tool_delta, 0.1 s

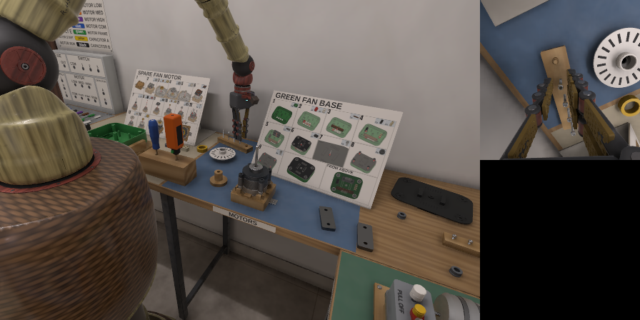R 16 417 982, 0 100 0, -80 0 -60, 22. Base. Camera 484, 1 48 88, 100 -3 0

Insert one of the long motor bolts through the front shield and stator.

R500500500500500500484
